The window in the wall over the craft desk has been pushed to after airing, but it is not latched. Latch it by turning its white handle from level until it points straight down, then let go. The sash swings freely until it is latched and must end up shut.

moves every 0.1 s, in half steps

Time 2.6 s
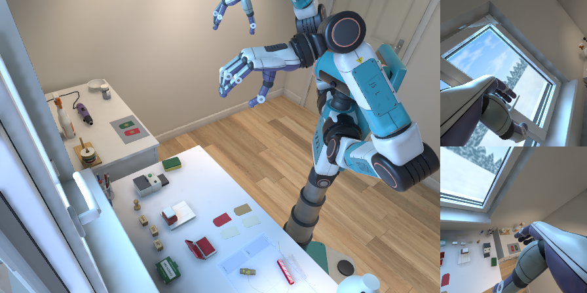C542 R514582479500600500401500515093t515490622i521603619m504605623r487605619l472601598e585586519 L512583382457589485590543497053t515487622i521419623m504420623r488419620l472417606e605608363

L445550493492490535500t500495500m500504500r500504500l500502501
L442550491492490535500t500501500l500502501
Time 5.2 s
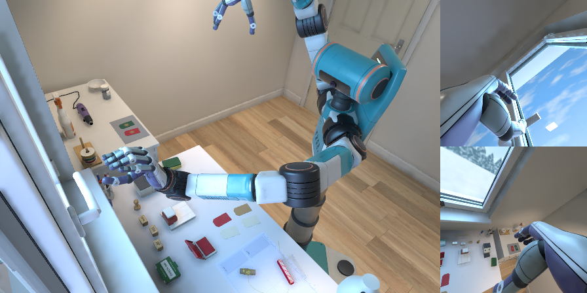C542 R514582479500600500401500515093t515490622i521603619m504605623r487605619l472601598e585586519 L445620361421477443481597486042t515481622i521424623m504424623r488424620l472422607e556636370

L467502478497500504500i500505500m500505500l500505501
L458502471t500496500i500504500m500504500l500503500
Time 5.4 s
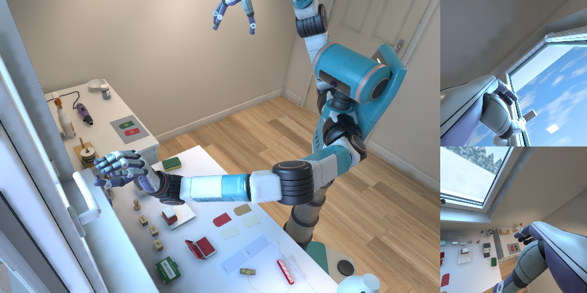C542 R514582479500600500401500515093t515490622i521603619m504605623r487605619l472601598e585586519 L440620358422475443480597485036t515478622i521427623m504427623r488428620l472425608e553637373

L460502473t500491498i500505500
L471500477t499500500i500501500m500501500r500502500
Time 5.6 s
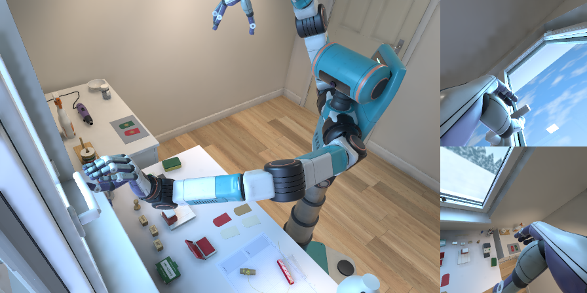C542 R514582479500600500401500515093t515490622i521603619m504605623r487605619l472601598e585586519 L436620355422475443480597485030t515474621i521430623m504429623r488428620l472426607e549640377

L482498484t499498500i500503500m500504500r500506500l500503500
L489498489t500498501i500505500m500505500l500507500
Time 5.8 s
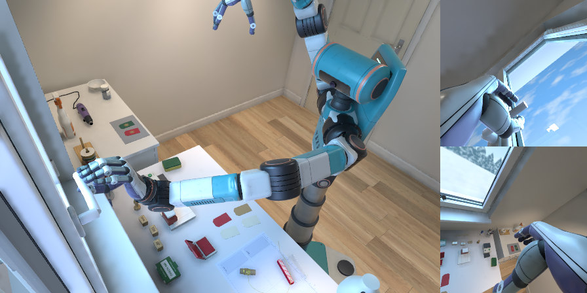C542 R514582479500600500401500515093t515490622i521603619m504605623r487605619l472601598e585586519 L434620353422475443479597485029t515475622i521431623m504431623r488431620l472428607e547641379

L493498495i500505500m500505500r500506500l500509500
L498498498t500496500i500505500m500505500r500506500
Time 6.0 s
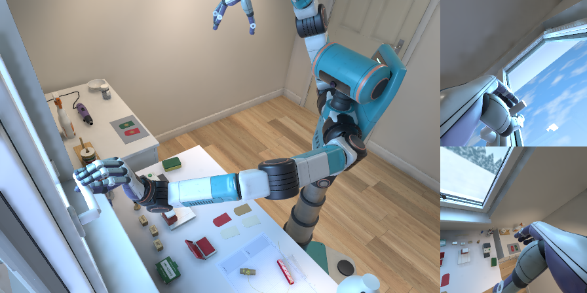C542 R514582479500600500401500515093t515490622i521603619m504605623r487605619l472601598e585586519 L433620353422475443480597485023t515472622i521435623m504434623r488435620l472434607e546642380

L500498498t500495500i500505499m500505500r500506500l501505500
Lt500495500i500505499m500505500r500506500l501504500
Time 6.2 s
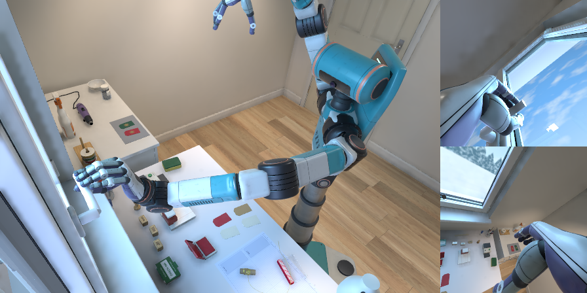C542 R514582479500600500401500515093t515490622i521603619m504605623r487605619l472601598e585586519 L433620353422475443480597485017t515470622i521438623m504437623r488438620l472436607e545642380

Lt500495500i500504499m500505500r500501500l500504500
L500500500t500495500i500498501m500505500
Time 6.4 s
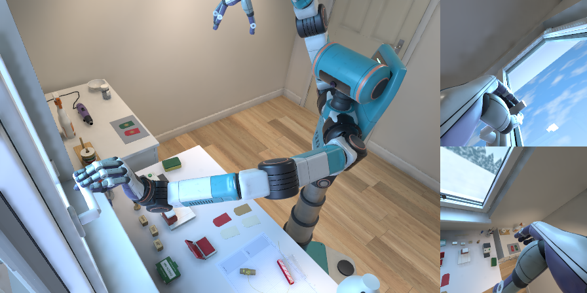C542 R514582479500600500401500515093t515490622i521603619m504605623r487605619l472601598e585586519 L433620353422475443480597485014t515468622i521439622m504439623r487438620l472439607e545642380

Lt500497499m500501500r500503499l500502500
L498502498t502483493i499506498m500504497r500505498
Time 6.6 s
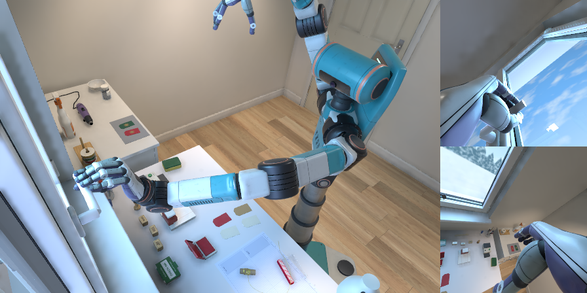C542 R514582479500600500401500515093t515490622i521603619m504605623r487605619l472601598e585586519 L433620353422475443480597485015t515467622i521437623m504439624r487438620l472440607e545642380

L496506497t504470485i499515495m500509495r501507498e489502511
L493512493t505464479i499520493m501513494r501508497e484502518
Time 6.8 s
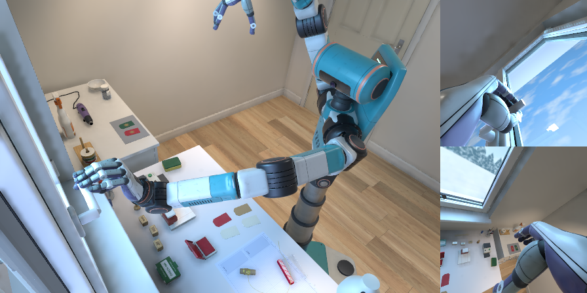C542 R514582479500600500401500515093t515490622i521603619m504605623r487605619l472601598e585587519 L433620352422474443479597485010t515463621i521438622m504438623r487438620l472440608e544642381

L491524493496500499500t505467481m501514494r501510497e483500526
L491538489493500495500t505469482i499520493m501515493l500501500e481500529
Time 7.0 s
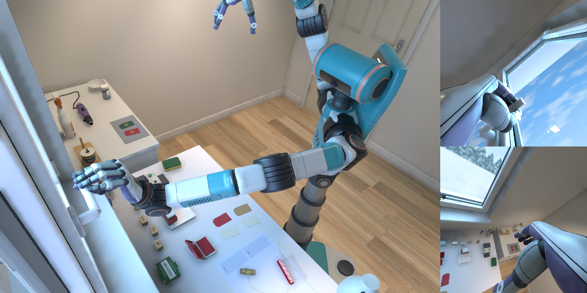C542 R514582480500600500401500515093t515490622i521603619m504605623r487605619l472601598e585586519 L432621352422473443479596483009t516461620i521437623m505438623r487436620l473439608e543642384

L488554485491500489500t504471483i499522492r501511496e485506522
L490568481488500483500t504470482i500523493m500515494r501510497e491506511
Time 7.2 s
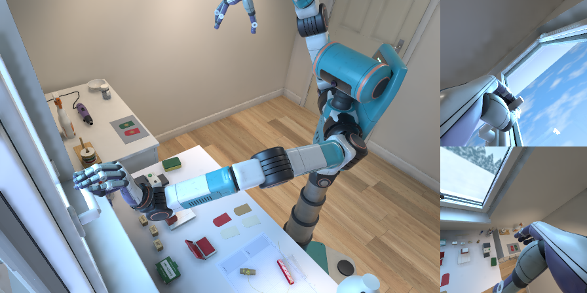C542 R515582480500600500401500515093t515490622i521603619m504605623r487605619l472601598e585586519 L432622352422471445482595476009t516457619i518432623m504434625r487433621l472437608e541641387

L493578475483500478500t504473483m500517493e503508492
L494580468481500476500e517516472
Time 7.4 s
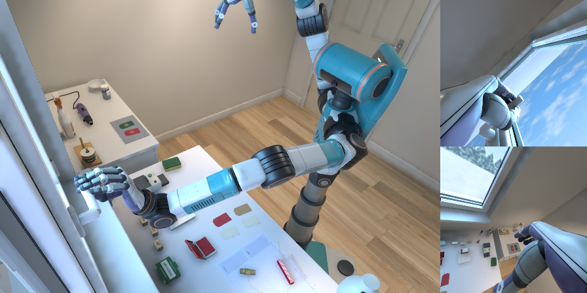C542 R515582481500600500401500515093t515490622i521603619m504605623r487605619l472601598e585586519 L433626351420471447488594467009t516454618i521429624m504431625r487431622l472434608e541641387

L498578464479500474500e522514465
L499576460476500473500e524512463
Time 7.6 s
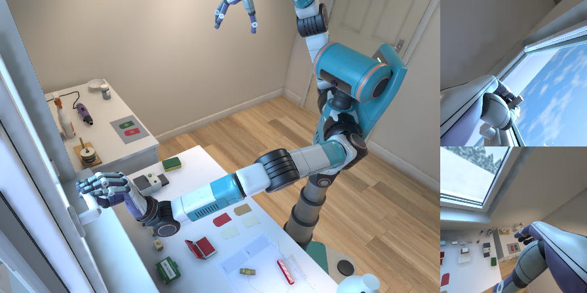C542 R515582481500600500401500515093t515490622i521603619m504605623r487605619l472601598e585586519 L433629350418472450495590457009t517454618i521428624m503431625r487430622l472434608e543641383

L502574455476500471500e529508460
L506572451478500470500
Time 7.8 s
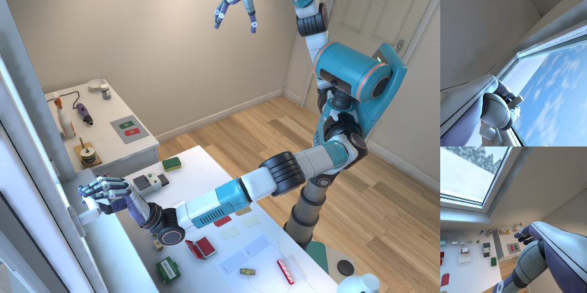C542 R515582481500600499401500515093t515490622i521603619m504605623r487605619l472601598e585586519 L434632349416473453503585447009t517454618i521428624m503431625r487430622l472434608e546640379

L509568446478500472500
L513566444476498473500
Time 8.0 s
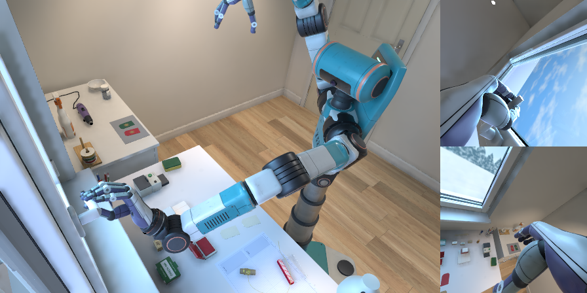C542 R515582481500600499401500515093t515490622i521603619m504605623r487605619l472601598e585586519 L435635348414475456509578438009t517454618i521428624m503431625r487430622l472434608e549639377

L517562439476498471500
L520560437478498470500
